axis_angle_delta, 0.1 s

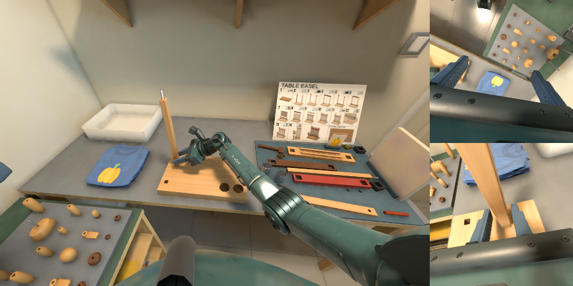R 601 60 81, 24 84 -49, 96 -28 -1, 34. L 290 300 409, 0 0 -100, 0 100 0, 110. Base. Camera 112 -14 575, 74 -13 -66, -17 -99 0

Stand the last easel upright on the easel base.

right position: -0.2 -0.6 0.4
left position: 0.0 0.0 0.0
base: 0.0 0.0 0.0
